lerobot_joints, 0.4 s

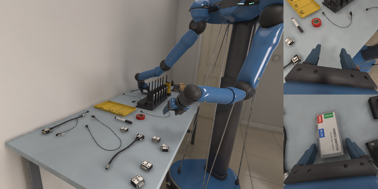R joints 72 32 39 -39 -74 -80, 115 -751 21, -56 -21 -80, -35 94 0, 88. L joints -11 11 88 47 -98 84, 454 -23 132, -18 -70 -69, -92 37 -13, 60. Torso joints 760. Base. Camera 1031 552 461, -53 -80 -28, -84 54 3
{"right_j1.pos": 71.8, "right_j2.pos": 32.3, "right_j3.pos": 38.9, "right_j4.pos": -38.8, "right_j5.pos": -73.8, "right_j6.pos": -80.1, "right_grip.pos": 94, "left_j1.pos": -11.2, "left_j2.pos": 10.6, "left_j3.pos": 88.3, "left_j4.pos": 47.0, "left_j5.pos": -98.5, "left_j6.pos": 83.7, "left_grip.pos": 64, "t1.pos": 759.8, "forward.pos": 0.0, "left.pos": 0.0, "turn_left.pos": 0.0}

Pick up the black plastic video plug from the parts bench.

{"right_j1.pos": 71.8, "right_j2.pos": 32.7, "right_j3.pos": 38.0, "right_j4.pos": -38.9, "right_j5.pos": -73.5, "right_j6.pos": -79.8, "right_grip.pos": 40, "left_j1.pos": -11.3, "left_j2.pos": 10.6, "left_j3.pos": 88.2, "left_j4.pos": 47.0, "left_j5.pos": -98.4, "left_j6.pos": 83.8, "left_grip.pos": 64, "t1.pos": 759.8, "forward.pos": -0.1, "left.pos": 0.1, "turn_left.pos": 0.0}
